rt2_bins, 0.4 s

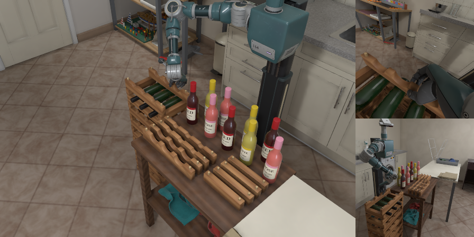R 303 -401 42, 11 -39 -92, -98 -20 -4, 17, tips 19 31 125, 23 64 125, 4 61 123, -13 58 119, -28 71 109. Base. Camera 1256 784 1146, -48 -57 -67, -76 65 -1

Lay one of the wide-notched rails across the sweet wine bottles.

0 128 128 128 128 128 128 196 129 118 131 129 134 129 128 133 129 128 131 128 127 130 128 128 128 128
